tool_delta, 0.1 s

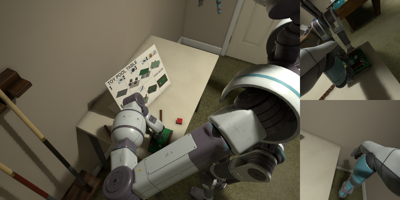R 385 754 1326, 0 100 0, -77 0 64, 119, tips 21 -14 152, 30 130 154, 6 130 155. L 18 1064 564, -1 100 1, -93 -1 37, 0, tips 25 -45 133, 28 -68 136, 9 -55 79. Camera 1866, 0 80 61, 100 0 0

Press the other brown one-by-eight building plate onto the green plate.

R500500500t500500500i500500500 L499497511500500500500t501492496i501508496m500500500
